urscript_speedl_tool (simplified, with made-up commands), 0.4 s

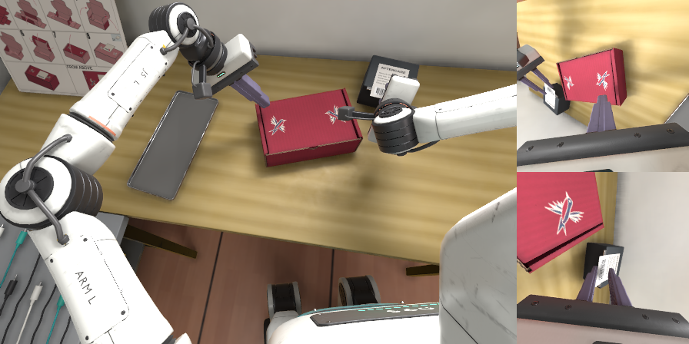R 270 551 424, 30 60 74, 22 -80 56, 26. L -28 518 398, 49 87 8, -86 50 -13, 0. Base. Camera 643, -7 92 39, 100 8 0

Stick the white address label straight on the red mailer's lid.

right: speedl(in_tool([0.000, 0.000, -0.001, 0.00, 0.00, 0.00]), a=5)
right: rq_move(255)
left: speedl(in_tool([0.000, 0.000, 0.000, 0.00, 0.00, 0.00]), a=5)
left: rq_move(255)
set_base([0.000, 0.000, 0.000])
